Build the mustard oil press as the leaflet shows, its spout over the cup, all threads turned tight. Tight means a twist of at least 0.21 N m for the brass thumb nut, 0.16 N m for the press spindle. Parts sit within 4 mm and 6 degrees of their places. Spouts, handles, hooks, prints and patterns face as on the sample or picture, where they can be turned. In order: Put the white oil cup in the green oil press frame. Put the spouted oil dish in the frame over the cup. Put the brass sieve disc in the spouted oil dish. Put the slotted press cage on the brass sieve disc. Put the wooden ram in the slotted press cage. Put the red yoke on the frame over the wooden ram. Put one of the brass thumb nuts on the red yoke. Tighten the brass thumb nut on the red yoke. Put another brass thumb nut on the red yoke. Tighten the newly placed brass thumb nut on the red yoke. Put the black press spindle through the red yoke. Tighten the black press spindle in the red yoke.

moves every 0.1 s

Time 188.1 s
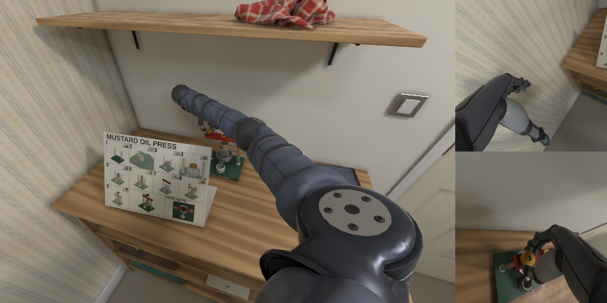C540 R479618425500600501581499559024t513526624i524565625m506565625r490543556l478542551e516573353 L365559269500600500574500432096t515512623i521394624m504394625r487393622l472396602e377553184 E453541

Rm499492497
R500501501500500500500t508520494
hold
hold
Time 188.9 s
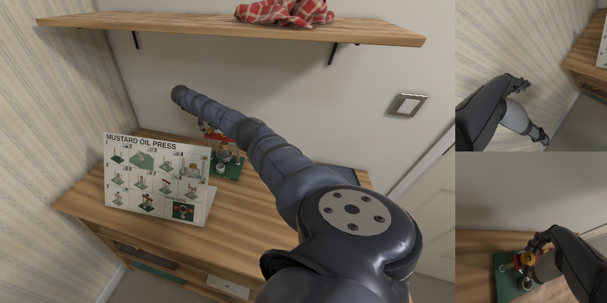C540 R479618425501600501581499559024t514526624i524565625m506565624r490543556l478542551e516573353 L365559269500600500574500432096t515512623i521394624m504394625r487393622l472396602e377553184 E453541

R499500501499488501500t500498500i500502500m500502500
R499500501498472500500t500498500i500503500m500503500
R500501500498456500500t500497500i500504500m500503500
R501501499499448500500t501496500i500506500m500505500r500499504l500499503
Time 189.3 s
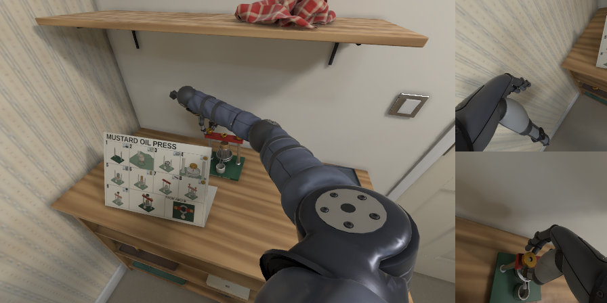C541 R479618425500600500552500586031t513523625i524568625m505568625r490543556l478542551e530576354 L365560269500600500574500432096t515512623i521394624m504394625r487393622l472396602e378553183 E453541

R502500499500446501500e557499499
R501500499500446501500t501499500m501503500r500498507l501498506
R500500499499447500500l500499503
R499500499499449500500r500500503e527492497
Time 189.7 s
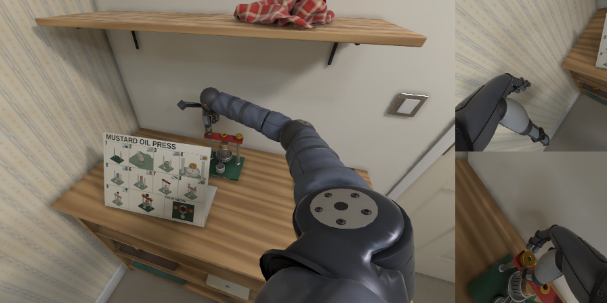C541 R479618425501600500477500597038t514520624i524573625m506573625r490541563l478540556e549575353 L365559269500600500574500432096t515512623i521394624m504394625r487393622l472396602e377553183 E453541

R500499500499453501500r500500502l500500502
R501499501500456502500r500500502
R501500501500458501500r500500502
R501500501500459501500r500500502l501500501
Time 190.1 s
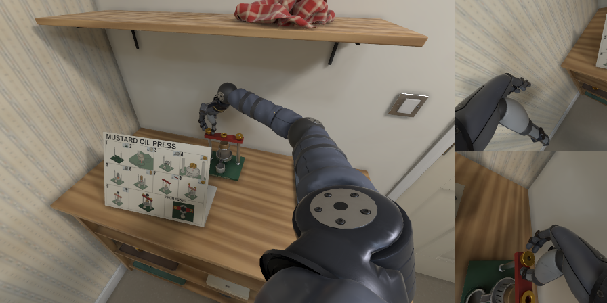C541 R479618425501600500422501563038t514520624i524573625m506573625r490541565l478540558e552574353 L365559269500600500574500432096t515512623i521394624m504394625r487393622l472396602e377553183 E453541

R499499501500461501500l501500501
R499500500500463500500
R499500499500466500500l500499501
R500500499500478500500
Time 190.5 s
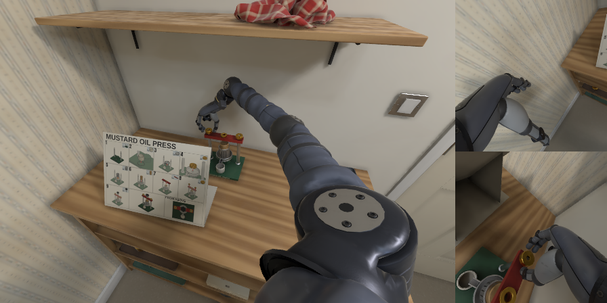C541 R479618425500600500401500514038t514520624i524573625m506573625r490541566l479539559e538572355 L365559269500600500574500432096t515512623i521394624m504394625r487393622l472396602e377553183 E453541

R500500499500491500500
hold
hold
hold
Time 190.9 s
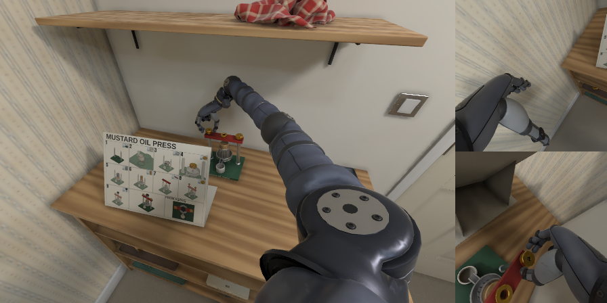C541 R479618425500600499400500506038t514520624i524573625m506573625r490541566l478539559e534571355 L365559269500600500574500432096t515512623i521394624m504394625r487393622l472396602e377553183 E453541

hold
hold
R501500500
hold
